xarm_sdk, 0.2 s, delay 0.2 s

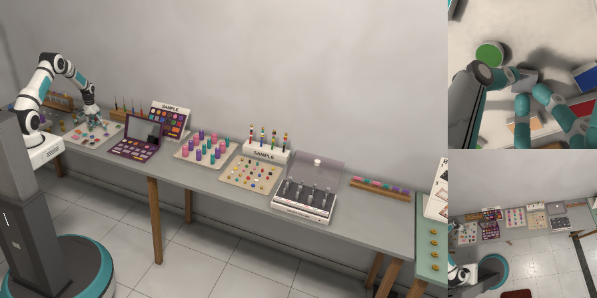R 659 178 28, 0 0 -100, 99 12 0, 21, tips 0 -18 147, 113 -36 129, 12 15 147, -11 15 147, -113 -37 129. Base. Camera -910 -1374 1219, 78 32 -55, 40 -92 4
arm.set_servo_cartesian([659.5, 177.9, 27.6, -180.0, 0.2, 96.7])
arm.set_gripper_position(114)
arm.move_thumb(0.0, -18.0, 146.8)
arm.move_index(112.5, -36.4, 129.1)
arm.move_middle(11.6, 15.4, 147.2)
arm.move_ring(-10.9, 14.9, 146.7)
arm.move_little(-112.9, -36.7, 128.9)
base.move(0.0, 0.0, 0.0)

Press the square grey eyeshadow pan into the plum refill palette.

arm.set_servo_cartesian([658.9, 177.6, 27.8, -179.9, 0.2, 96.7])
arm.set_gripper_position(23)
arm.move_thumb(0.0, -8.3, 141.4)
arm.move_index(104.8, -34.0, 135.8)
arm.move_middle(5.6, 7.8, 142.7)
arm.move_ring(-6.3, 9.2, 143.2)
arm.move_little(-104.0, -33.6, 136.5)
